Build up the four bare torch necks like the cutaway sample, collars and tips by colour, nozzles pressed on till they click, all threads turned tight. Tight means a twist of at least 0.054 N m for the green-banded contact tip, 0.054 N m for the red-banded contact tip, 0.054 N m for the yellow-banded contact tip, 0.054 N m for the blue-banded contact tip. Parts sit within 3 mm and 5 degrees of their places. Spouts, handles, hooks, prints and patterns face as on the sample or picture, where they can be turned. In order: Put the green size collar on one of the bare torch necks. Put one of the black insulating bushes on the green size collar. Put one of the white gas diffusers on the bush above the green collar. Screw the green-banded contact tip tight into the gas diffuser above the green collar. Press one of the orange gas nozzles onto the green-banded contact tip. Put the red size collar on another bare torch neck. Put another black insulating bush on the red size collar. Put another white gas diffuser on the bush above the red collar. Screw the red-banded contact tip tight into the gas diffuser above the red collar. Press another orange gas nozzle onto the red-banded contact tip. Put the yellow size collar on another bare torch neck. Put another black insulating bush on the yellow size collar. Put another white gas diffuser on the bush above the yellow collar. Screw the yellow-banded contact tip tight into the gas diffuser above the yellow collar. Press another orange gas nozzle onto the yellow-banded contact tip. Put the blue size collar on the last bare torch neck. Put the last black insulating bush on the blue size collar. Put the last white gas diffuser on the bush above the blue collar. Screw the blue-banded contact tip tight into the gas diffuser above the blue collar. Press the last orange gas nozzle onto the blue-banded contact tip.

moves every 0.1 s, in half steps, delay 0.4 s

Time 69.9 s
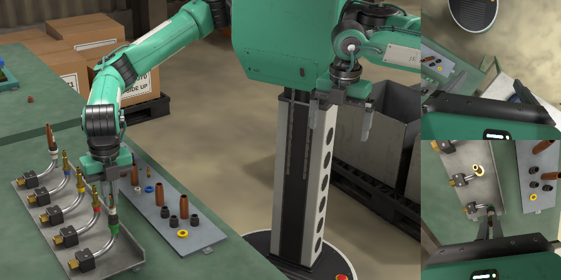C528 R436688510500600500588500547008e429641604 L568646519500600501585501447110e660608512

R500498502500394500500
R500498502500396500500
R501498504498396500500
R501498504498394500500
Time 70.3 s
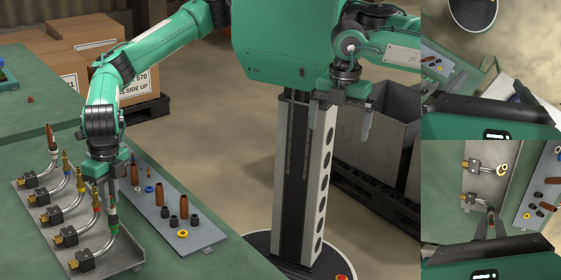C528 R436688510500600499547500588017e428639604 L568646519500600501585501447110e660608512

R499498504500394500500
R498498502500396500500
R500498502500396500500
R500498502500394500500
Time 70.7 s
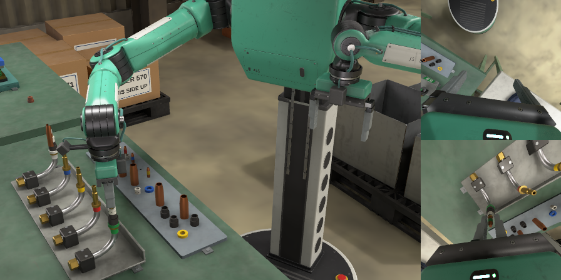C528 R436688510500600500471500596017e427636604 L568646519500600501585501447110e660608512

R501498504498394500500
R501498504498396500500
R499498504500396500500
R498498502500396500500
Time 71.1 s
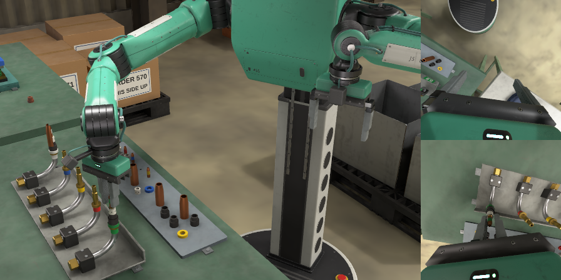C528 R436688510500600500412500547017e426633604 L568646519500600501585501447110e660608512

R500498502500394500500
R500498502500394500500
R500496502500396500500
R501498504500396500500
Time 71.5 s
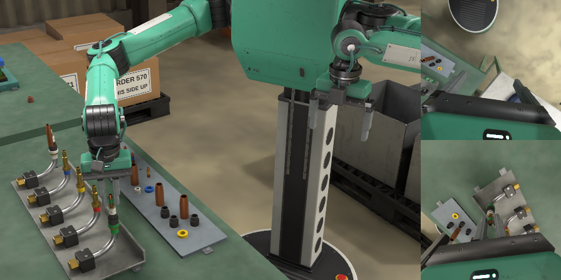C528 R436688510500600500404500471017e425631604 L568646519500600501585501447110e660608512

R499498504500394500500
R498498502500394500500
R500498502500396500500
R500498502500396500500
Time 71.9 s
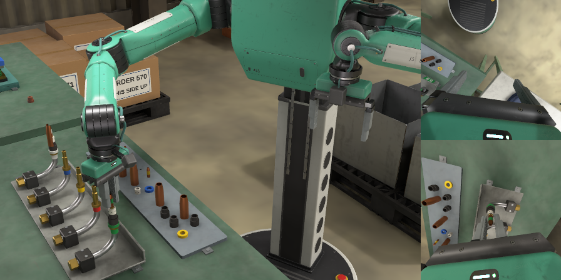C528 R436688510500600500452500412017e425628603 L568646519500600501585501447110e660608512

R501498504500394500500
R501498504500394500500
R501498504500398500500
R500498502500414500500
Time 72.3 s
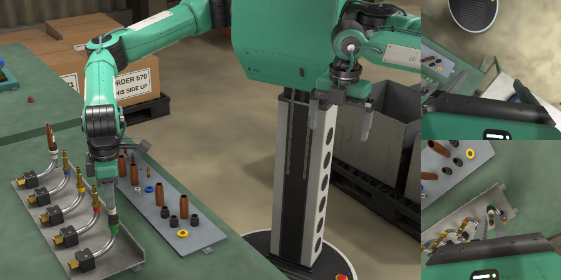C528 R436688510500600500529500404017e425627603 L568646519500600501585501447110e660608512

R500498502500434500500
R500498502500462500500
R499498504500486500500
hold
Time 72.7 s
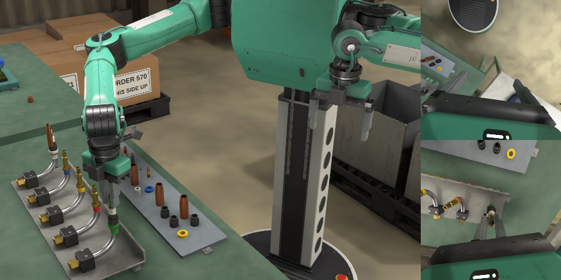C528 R436688510500600500588500452017e425625603 L568646519500600501585501447110e660608512

hold
R500498502500532500483
R500498502500564500500
R498498502500586500500e506516499
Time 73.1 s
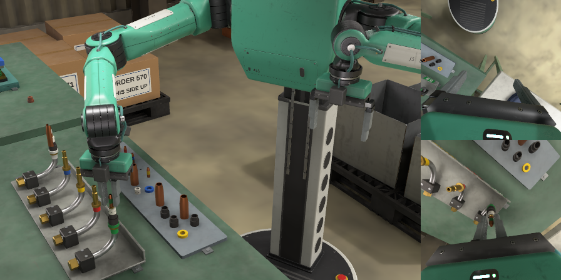C528 R436688510500600500598500482017e425625603 L568646519500600501585501447110e660608512

R496498503498598500500
R496498503498604500500
R496498503500606500500
R496498503500606500500
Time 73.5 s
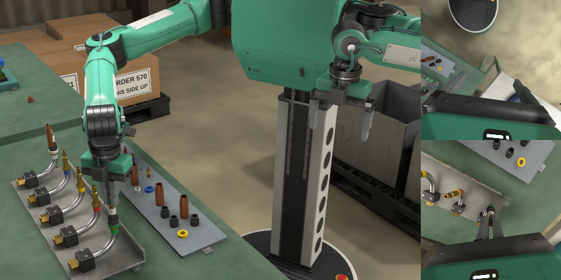C528 R436688510500600500592500460008e425625603 L568646519500600501585501447110e660608512

R497498505498606500500
R495498505500606500500
R495498505500606500500
R495498505500606500500
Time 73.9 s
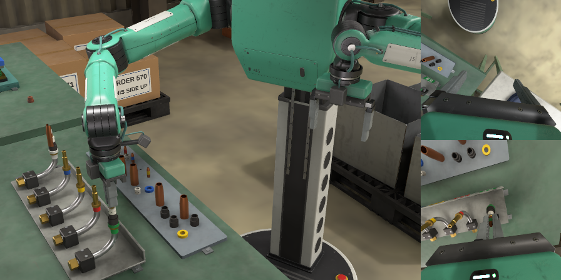C528 R436688510500600500540500408008e425628603 L568646519500600501585501447110e660608512

R495498505500606500500
R497498505500606500500
R497498507500606500500
R497498507500606500500
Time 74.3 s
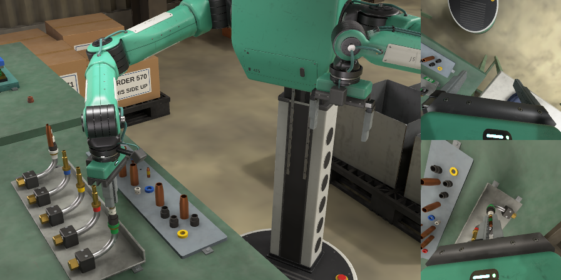C528 R436688510500600500464500407008e425629603 L568646519500600501585501447110e660608512

R497498507500606500500
R497498507500606500500
R497498507500606500500
R497498507500604500500
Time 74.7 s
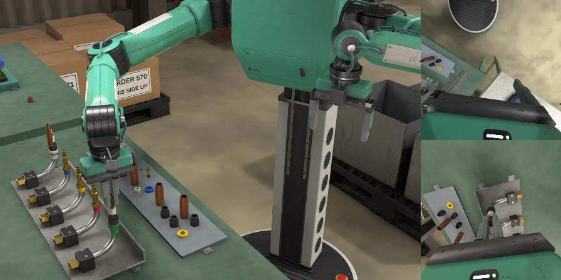C528 R436688510500600499408500460008e426631604 L568646519500600501585501447110e660608512

R499498506500606500500
R499498506500606500500
R499498506500606500500e510520498
R499498506500606500500
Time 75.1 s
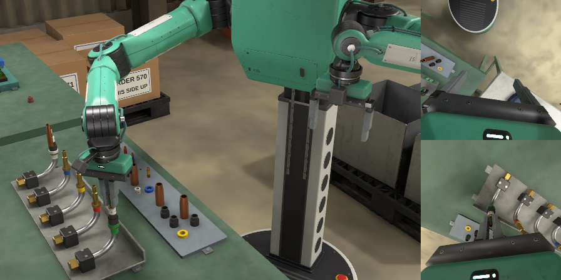C528 R436688510500600499407500536008e426633604 L568646519500600501585501447110e660608512

R499498506500604500500
R499498504500604500500
R499498504500606500500
R499498504500606500500
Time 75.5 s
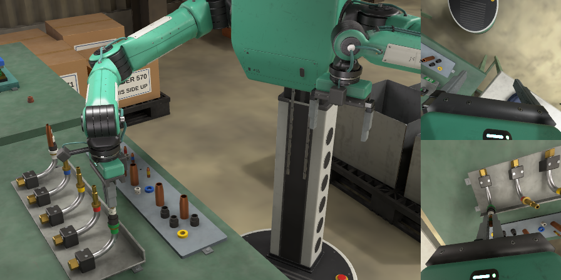C528 R436688510500600499460500592008e427636604 L568646519500600501585501447110e660608512

R499498504500602500500
R499498504498588500500
R498498502498568500500
R498498502500538500500
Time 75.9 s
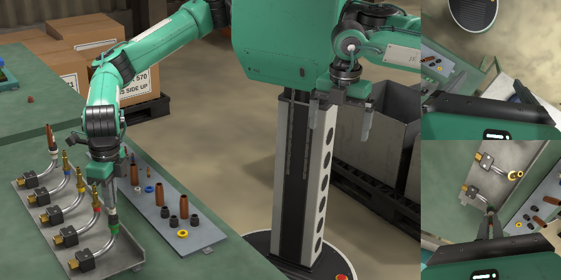C528 R436689510500600500536500593008e428639604 L568646519500600501585501447110e660608512

R498498502500514500500
hold
hold
R498498502498468500510
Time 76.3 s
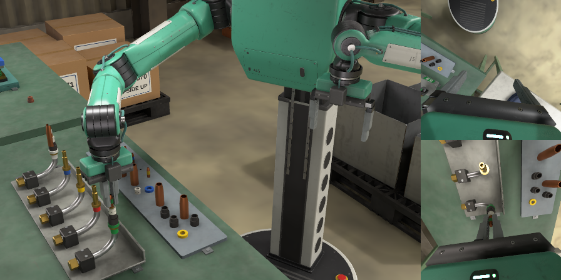C528 R436689510500600500585500552008e429641604 L568646519500600501585501447110e660608512

R498498502498436500508
R500498502500412500500
R500498502500400500500
R501498504500396500500
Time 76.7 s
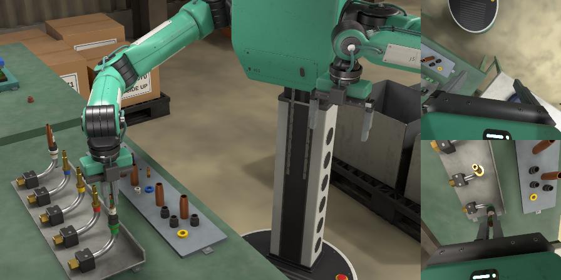C528 R436689510500600500588500547008e430641603 L568646519500600501585501447110e660608512

R501498504500396500500
R501498504500394500500
R498498502500394500500
R500498502500396500500
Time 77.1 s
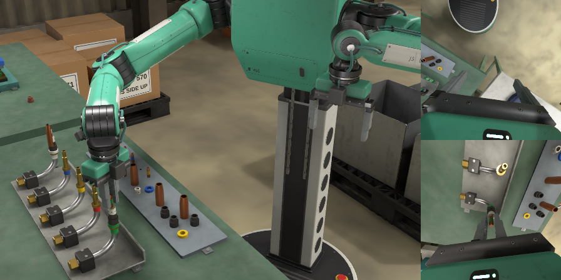C528 R436689510500600500547500588016e428639604 L568646519500600501585501447110e660608512

R501498504498396500500
R501498504498394500500
R499498504500394500500
R498498502500396500500
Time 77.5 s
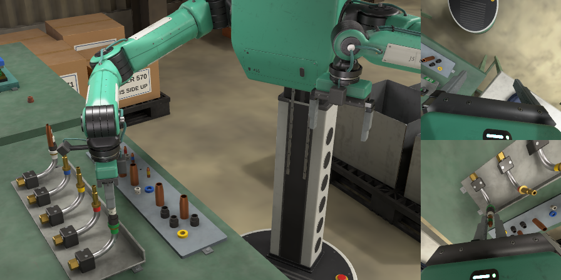C528 R436689510500600500471500596016e427636604 L568646519500600501585501447110e660608512

R500498502500396500500
R500498502500394500500
R499498504500394500500
R499498504500396500500
